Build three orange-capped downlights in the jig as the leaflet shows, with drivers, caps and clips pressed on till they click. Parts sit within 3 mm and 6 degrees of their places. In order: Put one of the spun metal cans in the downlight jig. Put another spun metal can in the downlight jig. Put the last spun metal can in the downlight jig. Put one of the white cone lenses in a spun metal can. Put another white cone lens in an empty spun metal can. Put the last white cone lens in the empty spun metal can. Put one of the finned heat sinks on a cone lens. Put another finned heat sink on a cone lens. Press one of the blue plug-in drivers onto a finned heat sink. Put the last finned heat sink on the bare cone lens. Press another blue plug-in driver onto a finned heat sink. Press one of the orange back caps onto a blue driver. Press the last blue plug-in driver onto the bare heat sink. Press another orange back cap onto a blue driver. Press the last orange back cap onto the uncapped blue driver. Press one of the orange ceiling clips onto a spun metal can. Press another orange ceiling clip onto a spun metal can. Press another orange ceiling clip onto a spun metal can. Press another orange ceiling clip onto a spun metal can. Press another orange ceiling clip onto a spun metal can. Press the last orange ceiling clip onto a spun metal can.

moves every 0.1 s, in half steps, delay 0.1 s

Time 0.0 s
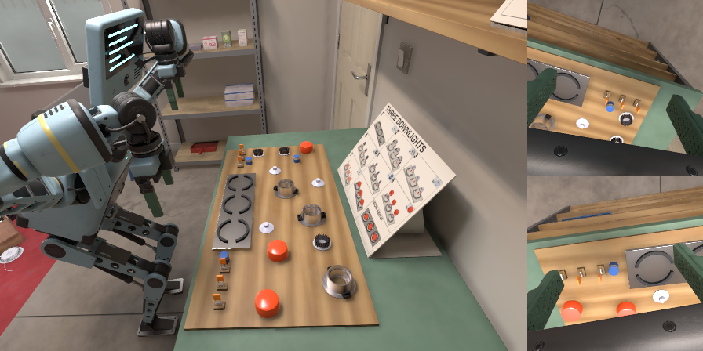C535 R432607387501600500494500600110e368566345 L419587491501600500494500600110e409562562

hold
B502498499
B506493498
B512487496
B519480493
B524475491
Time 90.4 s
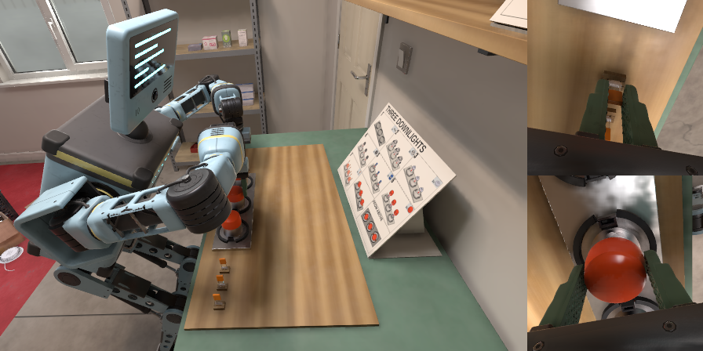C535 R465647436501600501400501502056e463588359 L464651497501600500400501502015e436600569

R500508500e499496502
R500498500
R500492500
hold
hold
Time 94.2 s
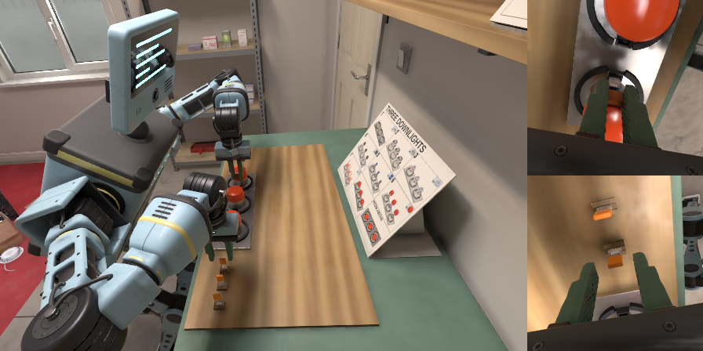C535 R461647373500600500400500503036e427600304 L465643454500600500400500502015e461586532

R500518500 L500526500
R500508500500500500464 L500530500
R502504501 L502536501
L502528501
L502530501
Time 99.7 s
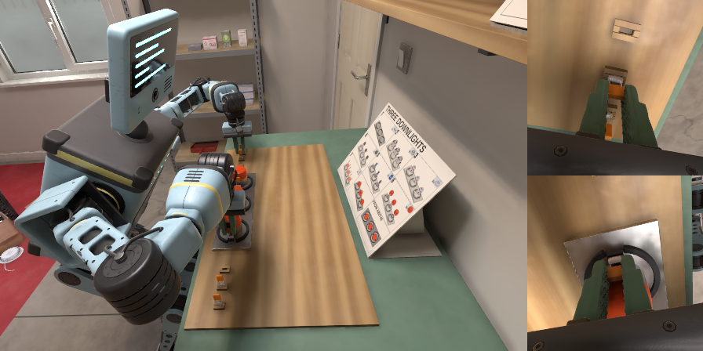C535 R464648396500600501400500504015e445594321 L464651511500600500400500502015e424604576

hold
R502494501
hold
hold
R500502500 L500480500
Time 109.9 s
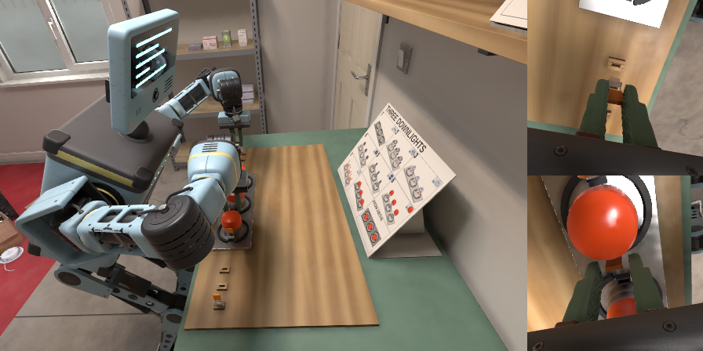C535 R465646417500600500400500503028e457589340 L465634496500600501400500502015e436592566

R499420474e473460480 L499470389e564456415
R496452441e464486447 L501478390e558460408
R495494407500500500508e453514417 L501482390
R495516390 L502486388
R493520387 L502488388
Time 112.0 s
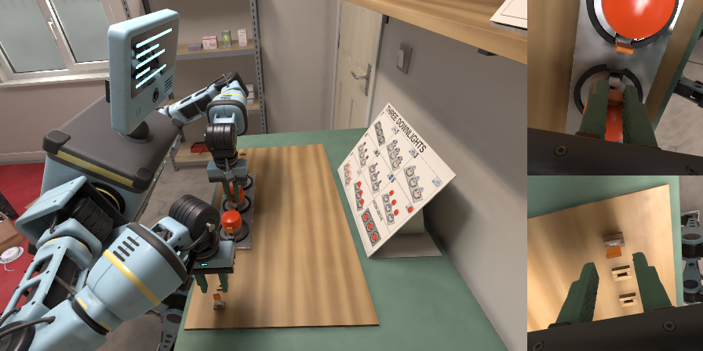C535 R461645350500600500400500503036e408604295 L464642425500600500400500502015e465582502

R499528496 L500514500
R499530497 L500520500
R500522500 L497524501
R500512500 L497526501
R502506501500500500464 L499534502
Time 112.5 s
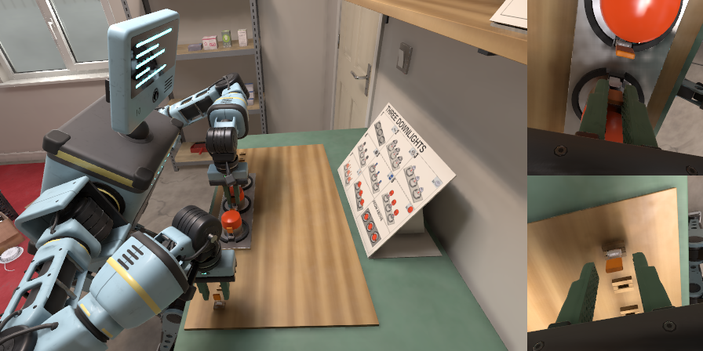C535 R461651349500600500400500503036e407606295 L464645425501600499400501502015e466583502

R502502501 L499542502
L499544504
L499538504
L499528504
L499518504
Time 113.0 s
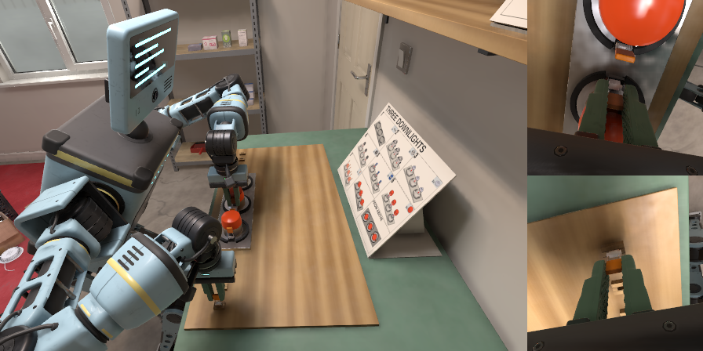C535 R461652349500600500400500503015e407606295 L464647424502600499400502502015e466584502

L499508504
L499500502
L500496500
L500494500
hold
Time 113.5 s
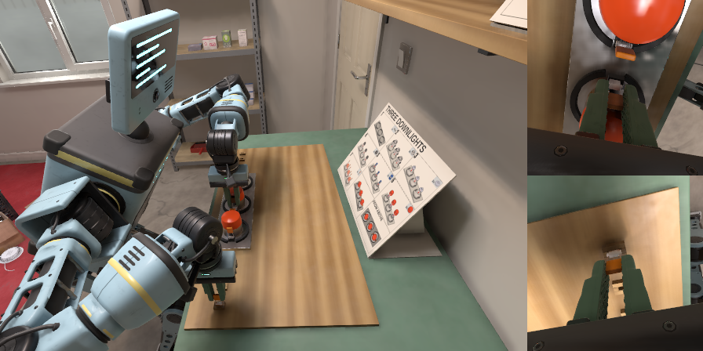C535 R461652349500600500400500503015e407606295 L464647425500600500400500502015e466584502

hold
L500500500
L500498500
L500492500
L500490500502500501500
L502492501504500499500
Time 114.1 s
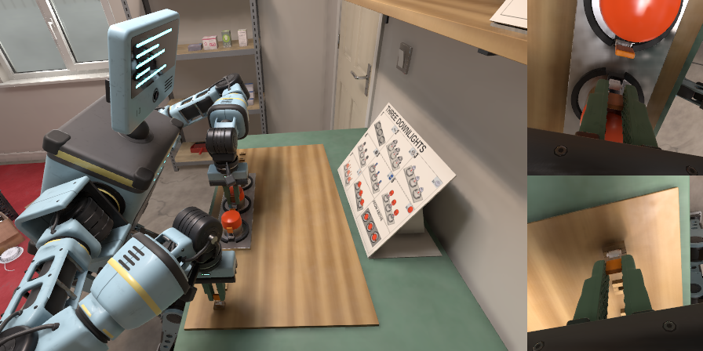C535 R461652349500600500400500503015e407606295 L464645425500600500400500502015e466584502

L502494501504500499500
hold
hold
hold
L497504501500502500500
L496506501
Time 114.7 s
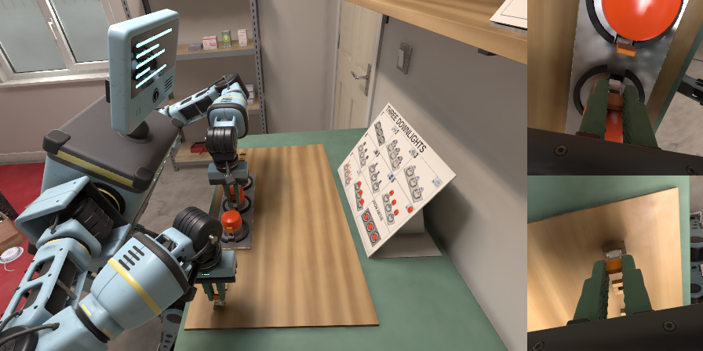C535 R461652349500600500400500503015e407606295 L464644425500600502400500502015e466583501

L496510501500502500500
L498512499
L500514500
L500516500
L500520500
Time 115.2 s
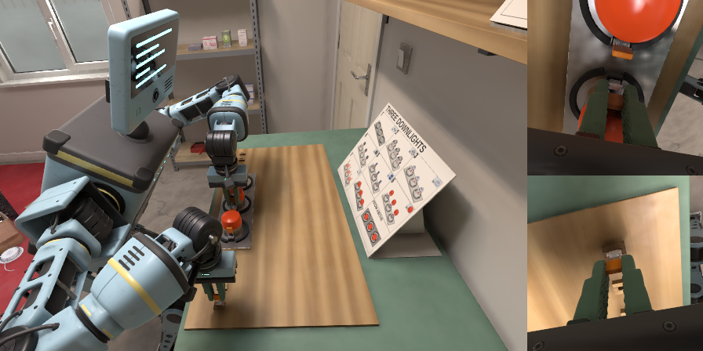C535 R461652349500600500400500503015e407606295 L463647425500600502400500504015e466584501

L500526500
L500524500e502506494
L499528502
L499530502
R503502499 L499528502
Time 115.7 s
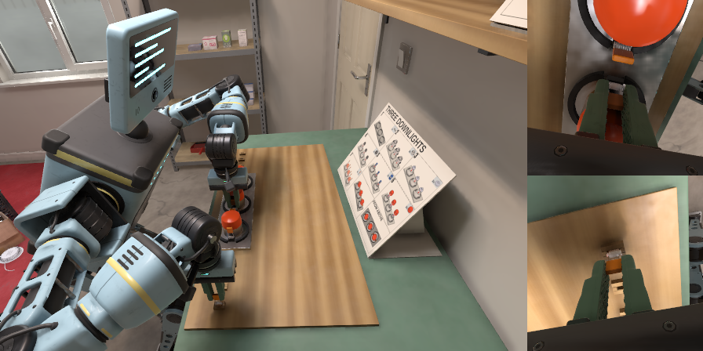C535 R461652349500600500400500503015e407606295 L464649425501600502400501504015e467585501

L499520502
L499510502
L499500502
L500492500
L500490500
hold
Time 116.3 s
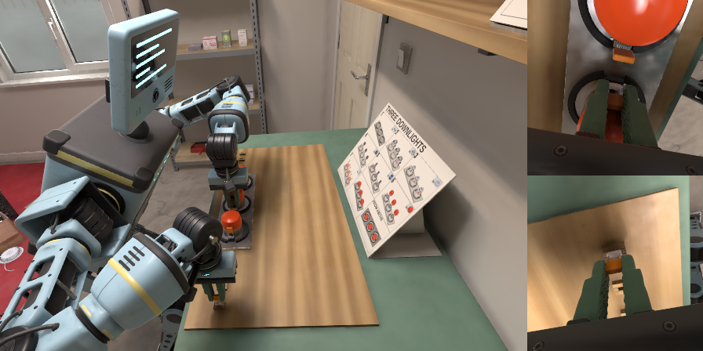C535 R461652349500600500400500503015e407606295 L464649425500600502400500504015e467585501

hold
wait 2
L500504500
L500508500
L500508500
L500504500502500501513
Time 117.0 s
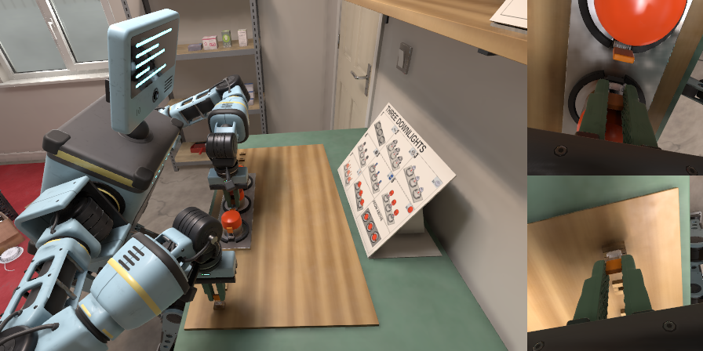C535 R461652349500600500400500503015e407606295 L464649425501600502400500504015e467585501

hold
L500502500500500500500
hold
R500496500
R500478500
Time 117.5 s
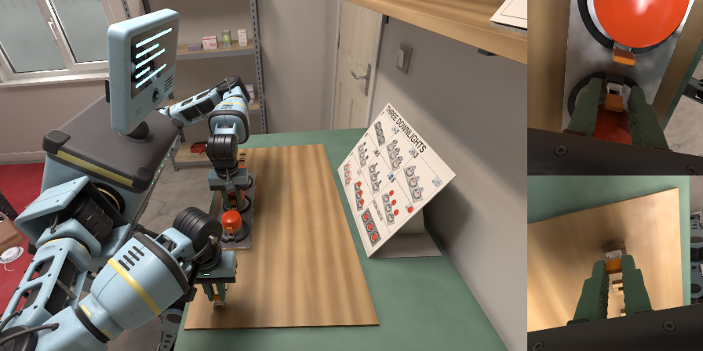C535 R461652349500600500400500503015e407606295 L464649425500600503400500504028e467585500

R501456504 L500498500
R501438526 L500484500
R503432552e548460521 L499466502
R503448580e565454532 L501436503
R504466601e581454546 L501414509
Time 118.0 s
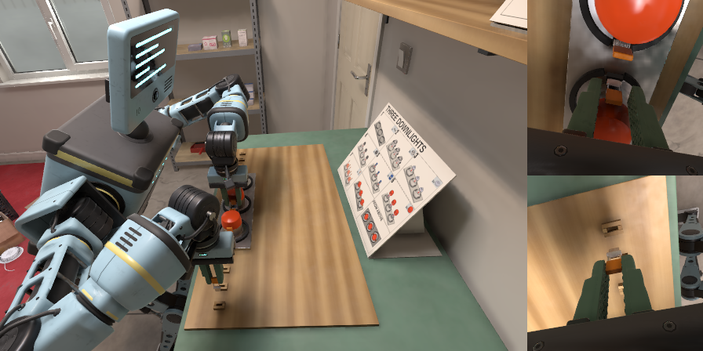C535 R461639355500600500400500503015e412601297 L464646425500600503400500504028e466583501

R506476608e586456556 L501432545
R505476610500502500500e583454564 L502460584499500502532
R505476612e577454570 L504482608
R505476610e572456577 L503490611
R505478610e568460584 L503494611498500499500
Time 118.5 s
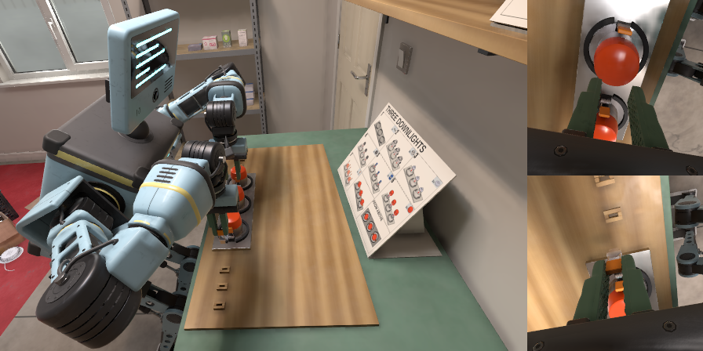C535 R463631384500600499400500503015e435588313 L464631441500600502400500504028e462578517

R505482610e563466591 L503494611
R505486610e556470594 L502496613
R505486610e546468597 L503494611
R505486610e540472603 L503496611499500502500
R505486610501502498500e531476603 L503496611
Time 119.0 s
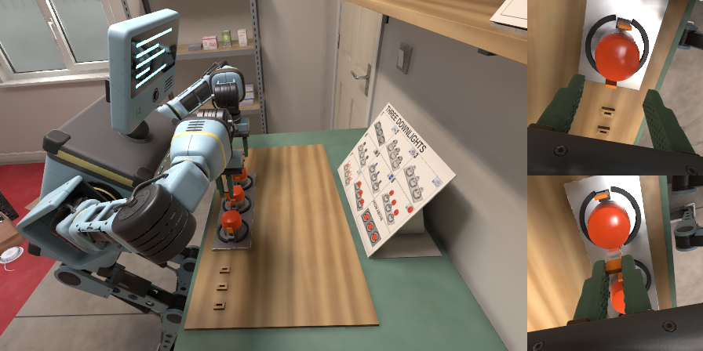C535 R464626415500600499400500503015e452578339 L465629472501600501400501504060e451582547

R505486612e526480607 L502496607
R505492606e519488602 L504496597
R505524582e517506578 L502504571
R503556556e518522551 L502512543
R503562529502500501500e516526527 L502508518
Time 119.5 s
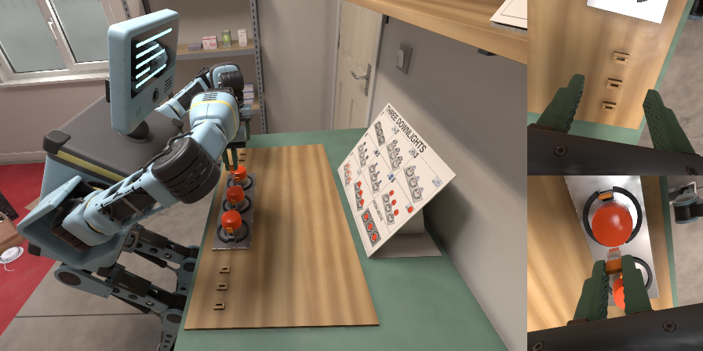C535 R465626443500600499400500504015e458575366 L466629498500600500400500504060e435591567

R502552507e511522506 L501502504500500500500
R498530499
R498510499
hold
R501500498
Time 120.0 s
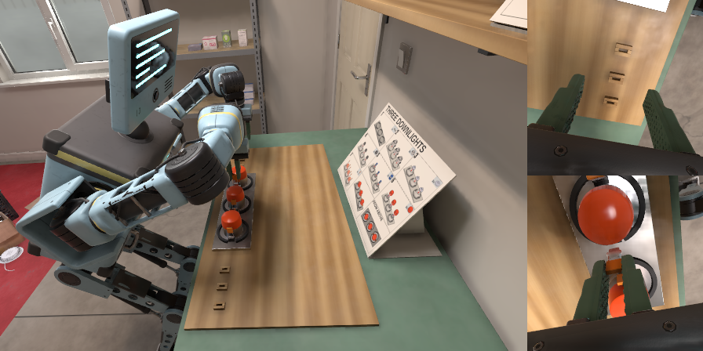C535 R465637447500600500400500504015e461579370 L466630501500600500400500504060e433592569

hold
hold
R500510500
R500522500
R500530500
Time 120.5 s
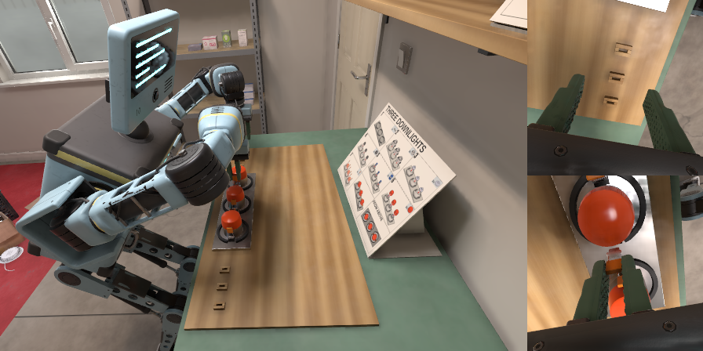C535 R465638447500600500400500504015e461580370 L466630501500600500400500504060e433592569

R500532500
R500530500
R500528500
R500526500
R500526500
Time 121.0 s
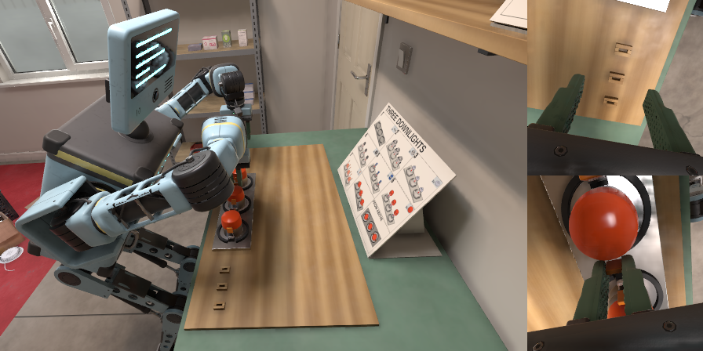C535 R465645447500600500400500504015e463584370 L466630501500600500400500504060e433592569

R500524500
R500528500
R501530498e502506501
R501528498e502506501 L503502499
R501518498
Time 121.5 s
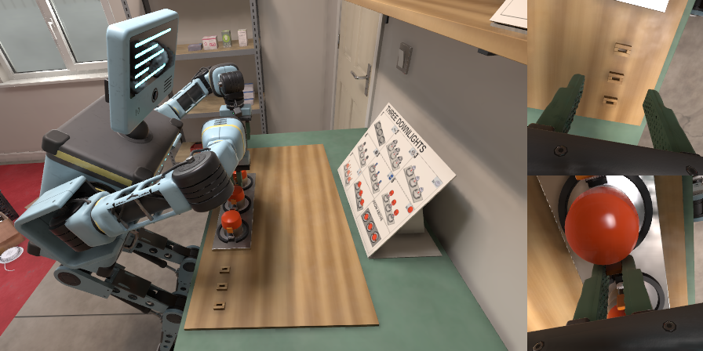C535 R465648447501600500400501505015e463584370 L466630501500600500400500504060e433592569

R501508498
R501500498 L502500501
R501492498
R501490498
hold
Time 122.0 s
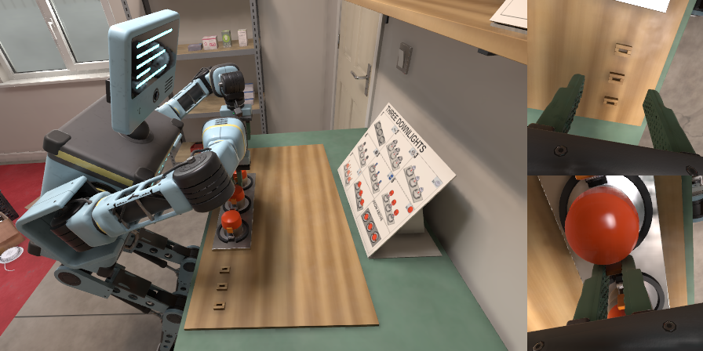C535 R466647447500600500400500504015e463584370 L467630501500600500400500504060e433592568

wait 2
R500502500
R500506500
R500506500
R500504500500500500513
hold
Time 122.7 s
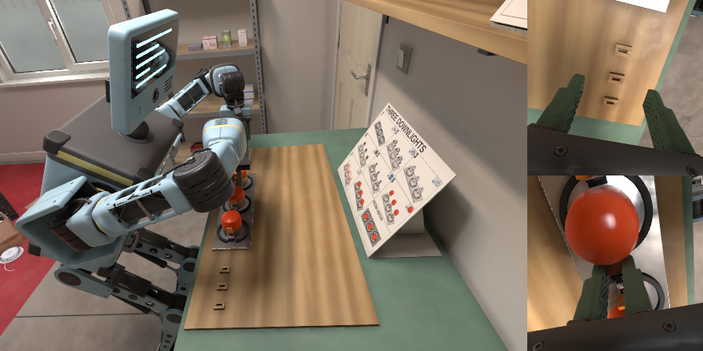C535 R466647447500600500400500505015e463585370 L466630501500600500400500504060e433592568

hold
hold
R500496500
R500478500
R499456497
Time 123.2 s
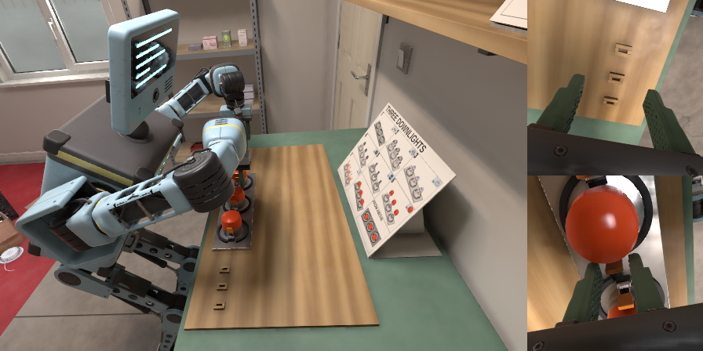C535 R466647447500600500400500504028e463585370 L466630501500600500400500504060e433592568

R500428487e484462486
R501412473500500500532e478454473
R499420444
R497438414
R499448402
